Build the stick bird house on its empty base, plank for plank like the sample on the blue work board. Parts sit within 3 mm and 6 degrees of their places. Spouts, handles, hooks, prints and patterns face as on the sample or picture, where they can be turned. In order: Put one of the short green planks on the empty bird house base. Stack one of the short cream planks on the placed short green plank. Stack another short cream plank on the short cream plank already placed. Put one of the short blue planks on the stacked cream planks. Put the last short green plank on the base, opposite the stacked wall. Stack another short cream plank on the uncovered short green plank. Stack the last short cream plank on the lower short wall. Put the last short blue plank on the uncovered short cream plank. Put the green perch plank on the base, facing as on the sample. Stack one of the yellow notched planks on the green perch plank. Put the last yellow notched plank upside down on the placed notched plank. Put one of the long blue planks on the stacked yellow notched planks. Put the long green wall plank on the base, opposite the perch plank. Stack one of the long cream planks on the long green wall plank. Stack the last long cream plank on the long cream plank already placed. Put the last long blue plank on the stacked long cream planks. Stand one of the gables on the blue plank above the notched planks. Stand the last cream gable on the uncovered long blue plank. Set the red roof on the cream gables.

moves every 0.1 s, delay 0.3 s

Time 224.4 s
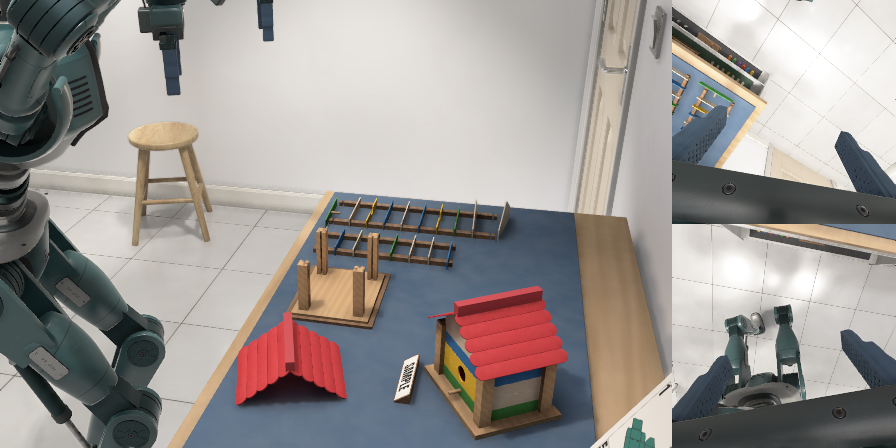C526 R435590558500600500514500401110e414547487 L467587639500600499484501599110e408544684

hold
R500497500 L500497500
R500491500e500491500 L500491500e500491500
R500482500e500482500 L500483500e500482500
R500476500e500477500 L500476500e500477500
R500474500e500477501 L500473500e500477499
R500476500e500477501 L500475500e500477499
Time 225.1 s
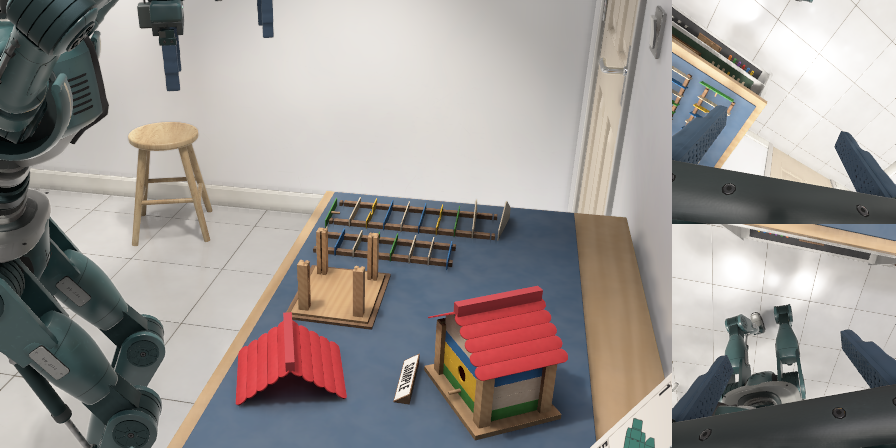C526 R435585558500600500514500401110e414543487 L467582639500600499484501599110e408541683

R500479500e500479500 L500479500e500479500
R500481500e500480500 L500481500e500480501
R500486500e501481499 L500486500e500481502
R500494500
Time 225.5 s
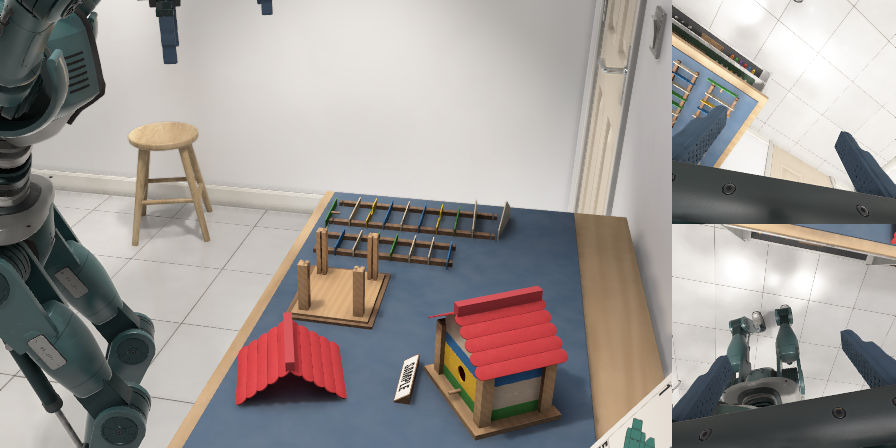C526 R435575558500600500514500401110e414534488 L467572639500600499485501599110e408531683

hold
hold
hold
hold
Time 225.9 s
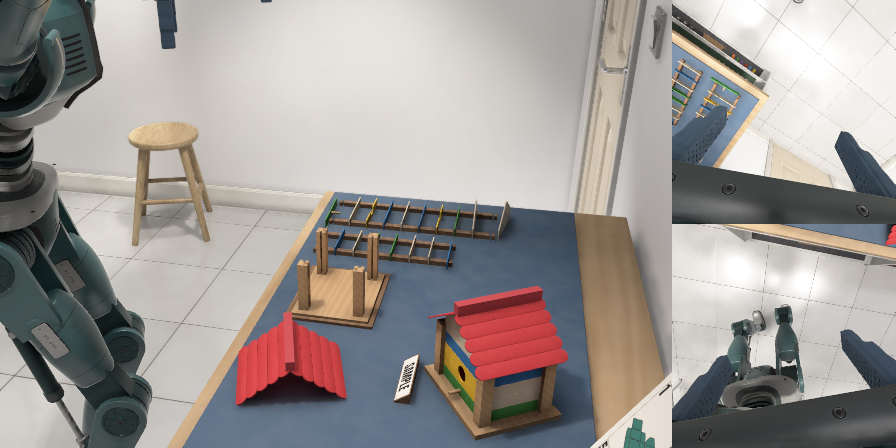C526 R435572558500600500514500401110e414529487 L467569639499600499484501599110e408526684

B501499499
B506496492
B515491479
B526484464
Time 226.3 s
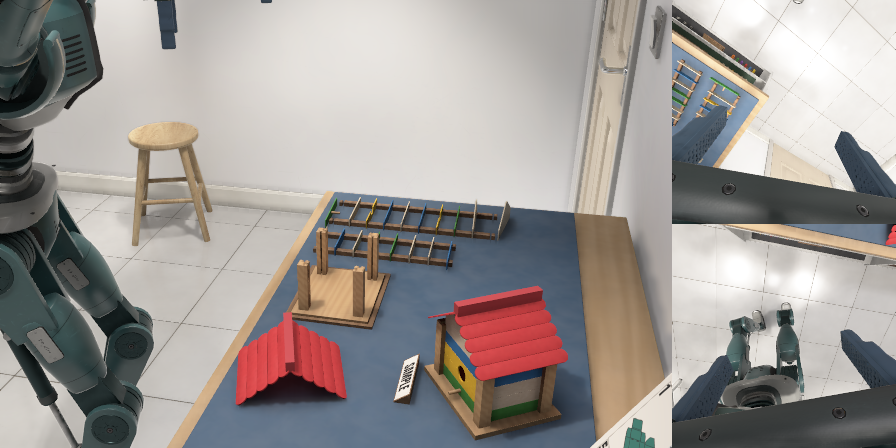C526 R435571558500600500514500401110e414529487 L467568639500600499485501599110e408526683

B536477452
B544472442
B549468434
B553465427
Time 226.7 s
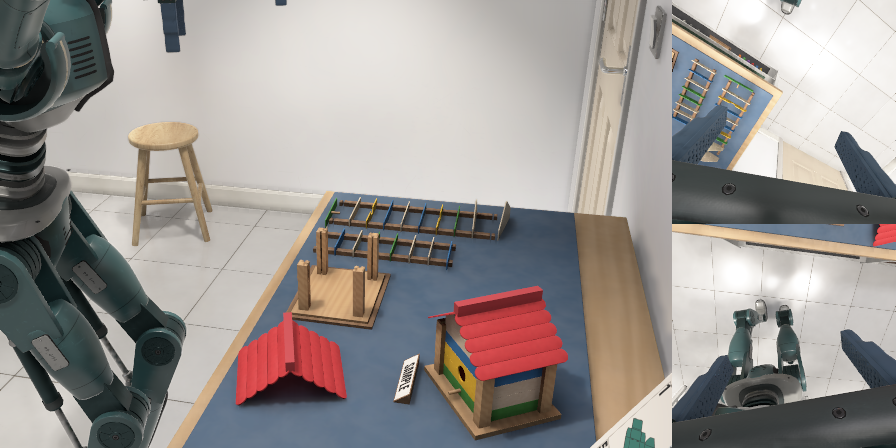C526 R442571546500600500504500400110e415529477 L481568623500600499494501600110e427526673

B554463425
B553463426
B552465428
B547469435
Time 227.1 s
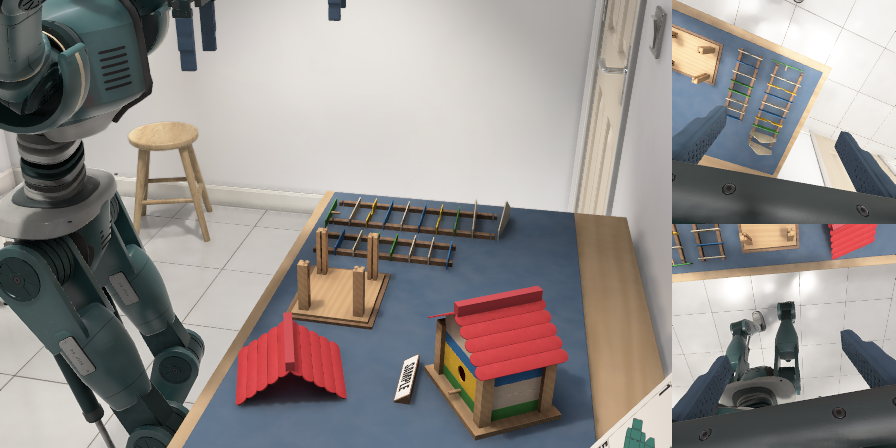C526 R455571516500600500484500401110e413529455 L509569583499600500515501599110e466526643

B541473444
L499499502 B533478454
B524484466
B514491480
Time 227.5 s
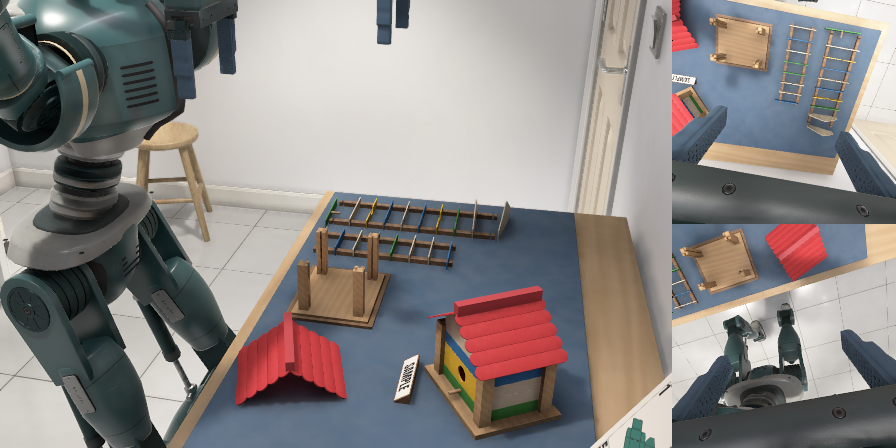C526 R460572486500600500465500406110e407529434 L527569541499600500534500594110e496526609

hold
hold
hold
hold
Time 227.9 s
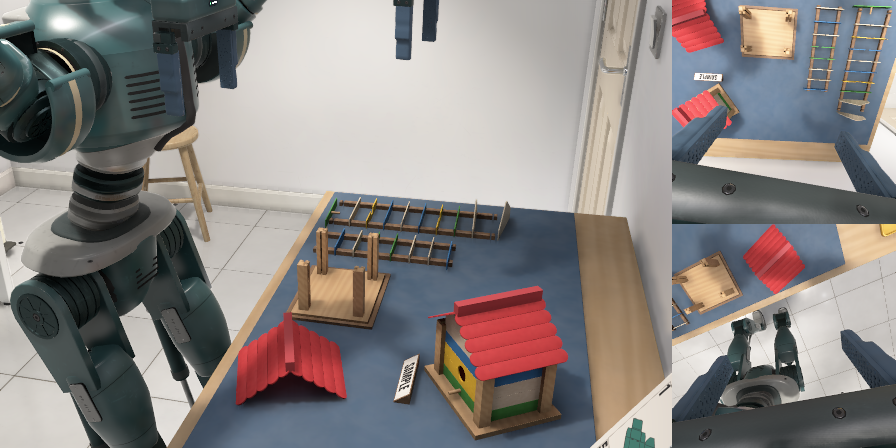C526 R460572475500600501458501409110e404529427 L530569525499600500540500591110e505526595

hold
hold
hold
R501506498500500500460 L499505504500496500460
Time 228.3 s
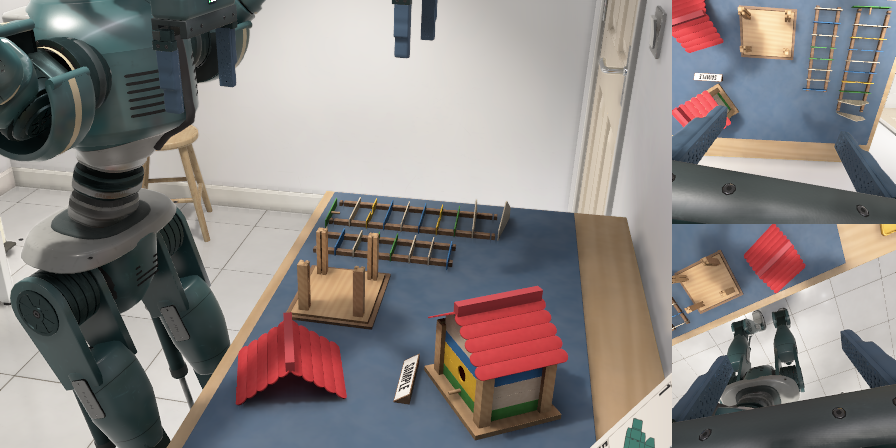C526 R460571476500600500458500409110e404529427 L530568527499600500540501592110e504526596

R503515496500500500460 L499511507500491500500
R505526493500500500460 L499517510500486500500
R507535490500500500460 L498521513500482500500
R508542487500500500460e502516491 L498523514500481500500
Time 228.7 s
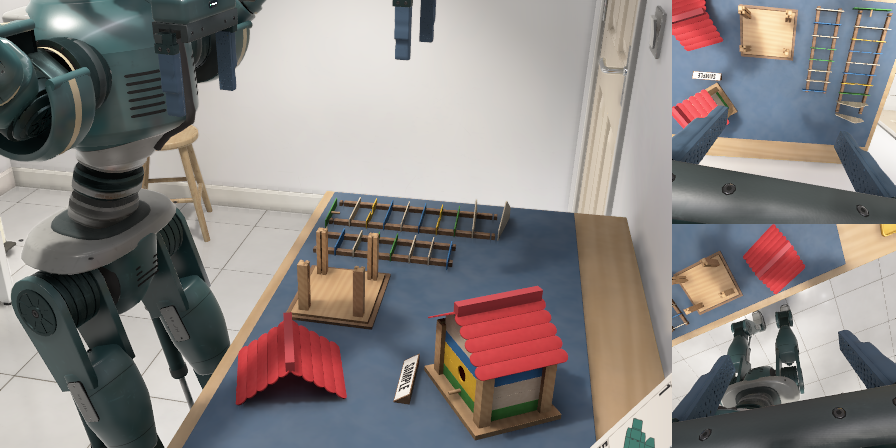C526 R460574475500600500458500409097e404530426 L530571528499600500534500594100e505527598

R509545487500500500461e503516491 L498522514500481500500
R509546487e504518491 L498522514500481500500
R509545487e505518492 L498522514500481500500
R509543487e505517493 L498523514500481500500
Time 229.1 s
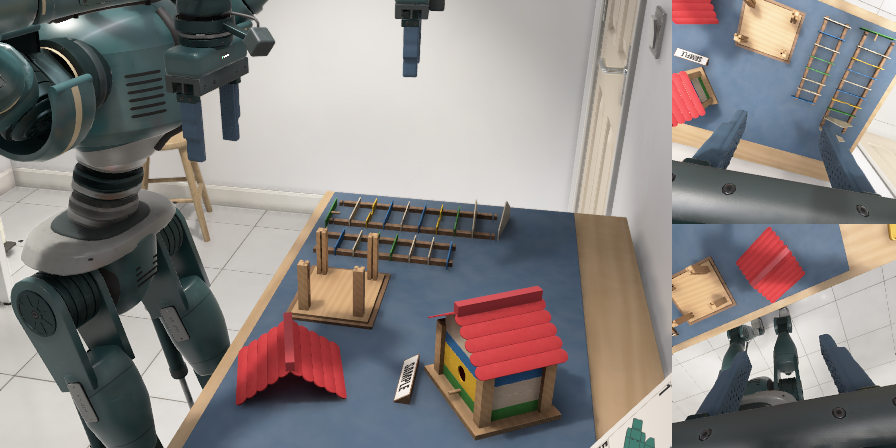C526 R464591470500600500458500409061e405537422 L529580534499600500508500600070e505528605

R508540488e506516494 L498523514500481500500
R506530492e504512495 L498522514500481500500
R504519495e503507498 L498522515500481500500
R502508497 L497522515500481500500
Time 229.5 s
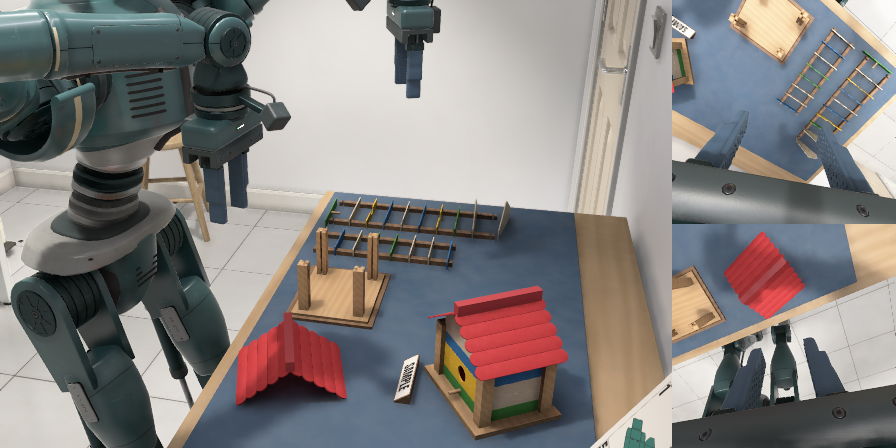C526 R467610464500600500459500409040e408545419 L528590540500600500480500598070e505530611

R501502499 L497523514500481500500
L498523514500481500500e503511514
L498523514500481500500e504514515
L498522514500481500500e504516515
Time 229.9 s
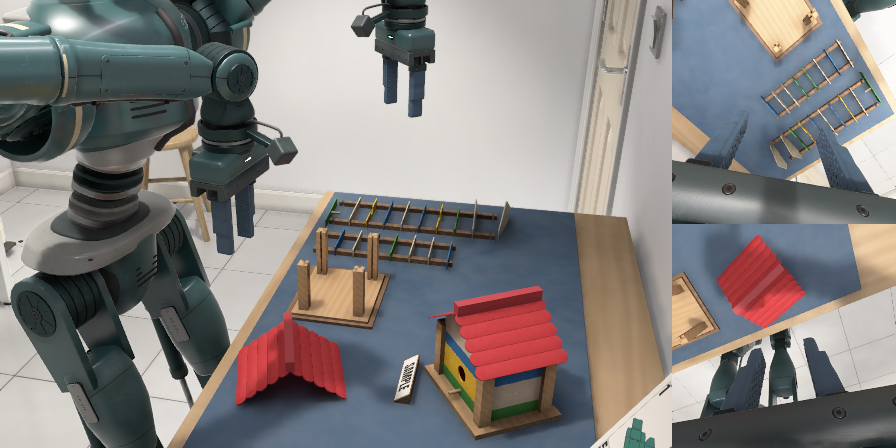C526 R468615463500600500459500409040e409547419 L527599546500600500453500588070e505532616

L498522514500481500500e503516514
L498522514500481500500e502515514
L498523514500481500500e502518514
L498523514500482499500e501517514
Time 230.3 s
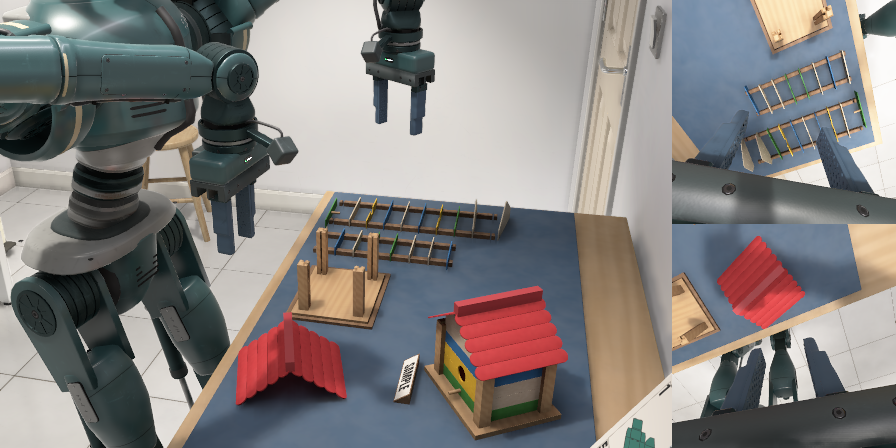C526 R468615463500600500459500409040e409546419 L526609552500600500430500571070e507539623

L498523514500481500500e501518514
L498522514500481500500e501519514
L498521514500482500500
L498519512500484500500
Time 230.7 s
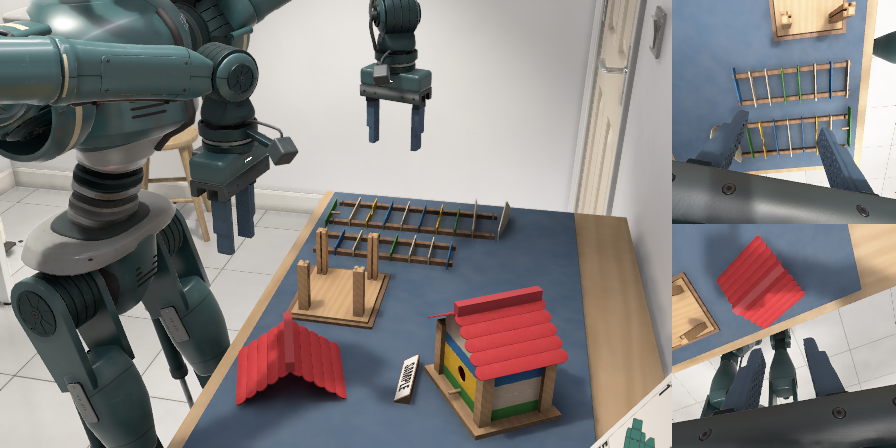C526 R468615463500600500459500409040e409547419 L525619558500600500413500549070e507546629

L498514508500488500500
L499507504500494500500e500508504
hold
hold
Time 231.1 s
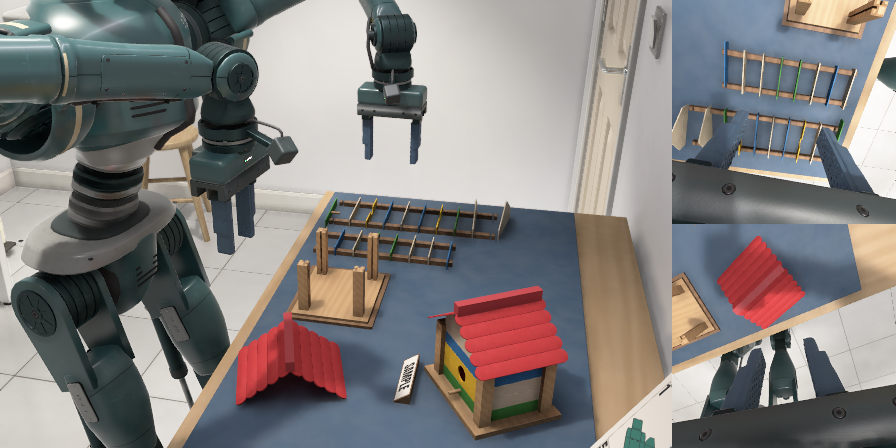C526 R468615463500600500459500409040e409546419 L525627563500600500404500527070e507551633

L500500500
L500501500500500500460
L498507499500500500460
L496515497500500500462
L492526494
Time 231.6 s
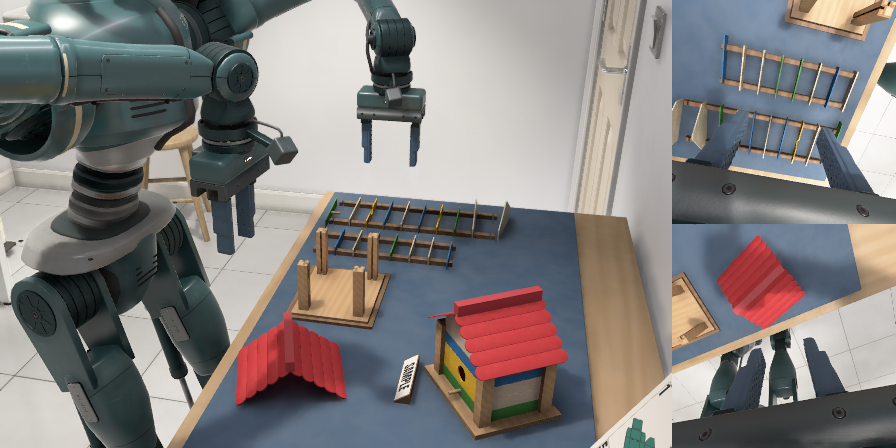C526 R468615463500600500459500409040e409546419 L524628563500600500403500526069e507553634

L489536492e510518491
L488542492500499500500e511522490
L490544493
L494543495
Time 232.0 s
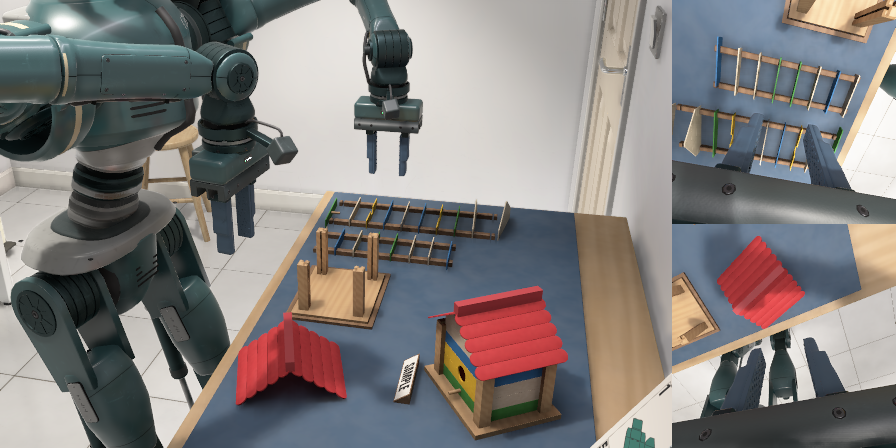C526 R468615463500600500459500409040e409546419 L522636562500600500403500526033e510557630

L497540497e507526493
L499530499
L500520500
L501509500
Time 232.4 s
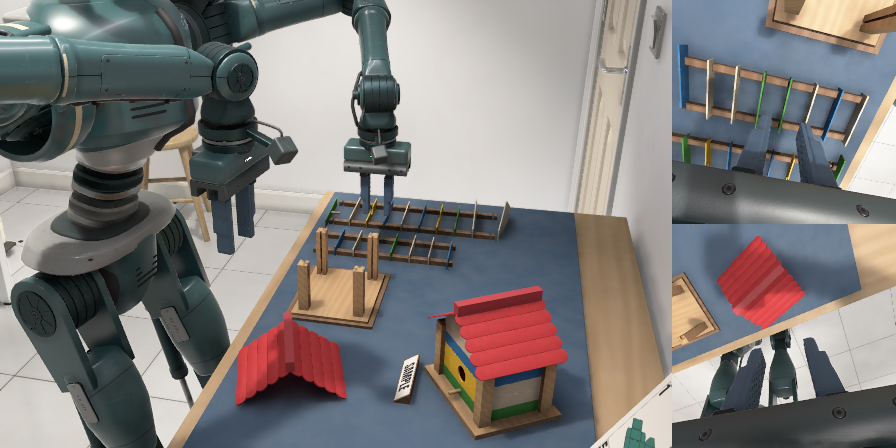C526 R468615463500600500459500409040e409546419 L518654559500600501403500525027e514567625

hold
L500500500
hold
L500501501500500500493
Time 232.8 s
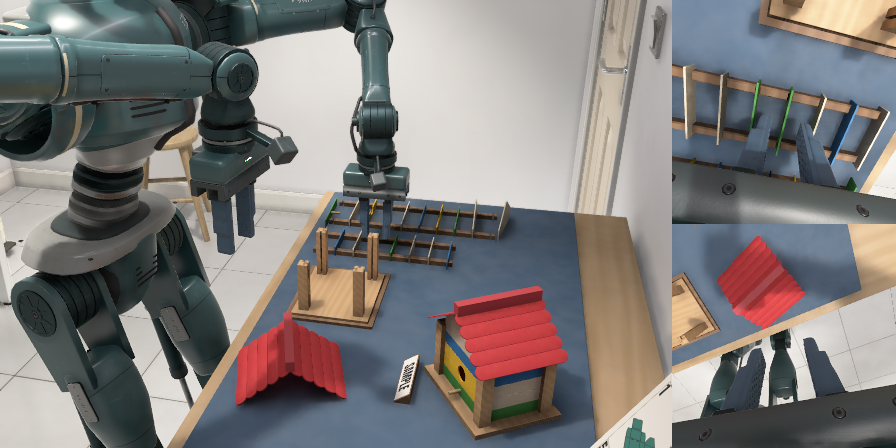C526 R468615463500600500459500409040e409546419 L518662559500600500403500525027e515570624

L500504503
L500508505499499499500
L500512504
L499513502
L500511500
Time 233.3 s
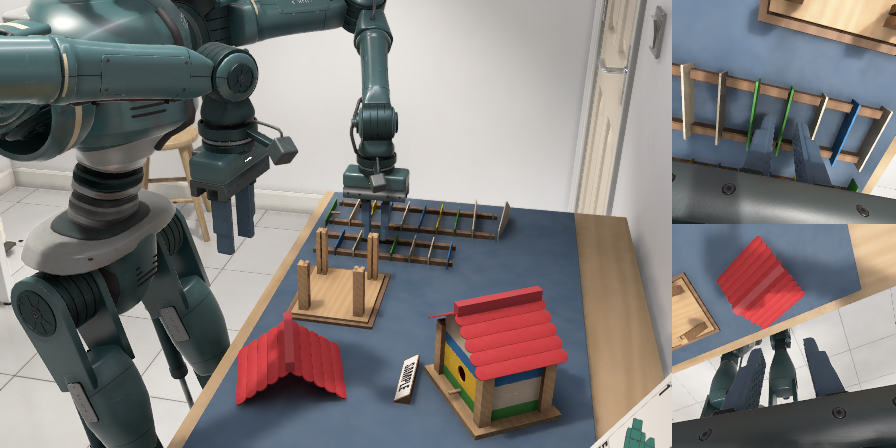C526 R468615463500600500459500409040e409546419 L518663560500600500403500524020e514571625

L501508500
L501504500
L500501500
hold
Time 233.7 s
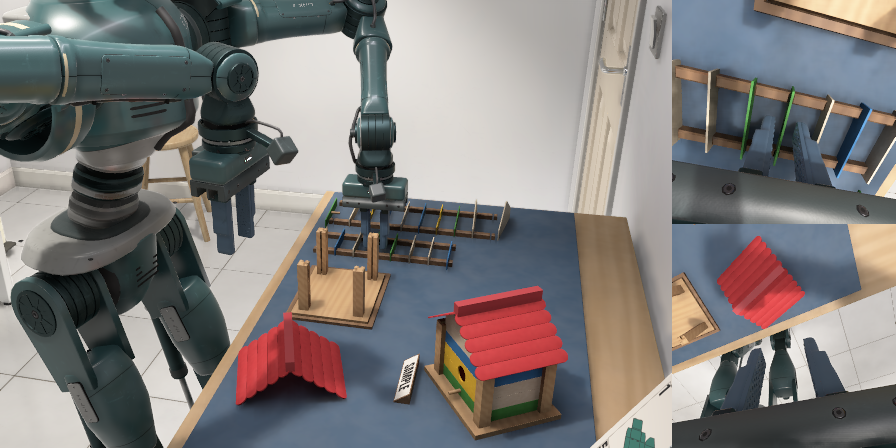C526 R468615463500600500459500409040e409546419 L518668561501600500403501524020e515574625

L500500500500500500480
L500500500
hold
hold
hold
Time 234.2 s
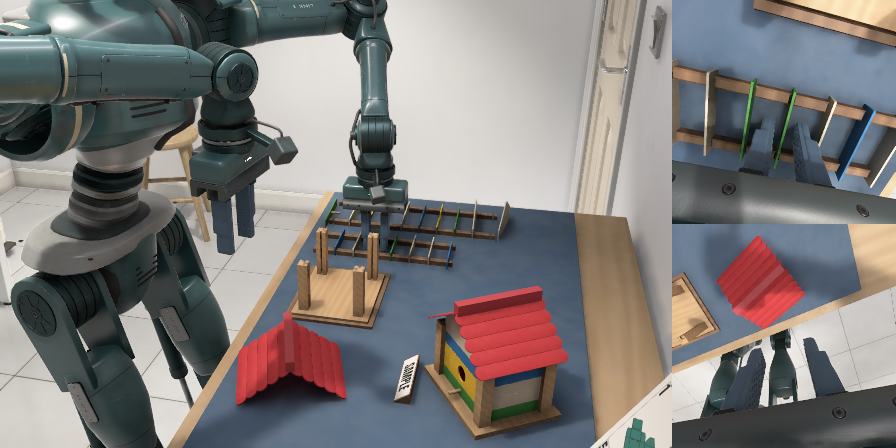C526 R468615463500600500459500409040e409546419 L518669561501600499403501524013e515574625

hold
L500497500
L500491500
L500484500500499500500
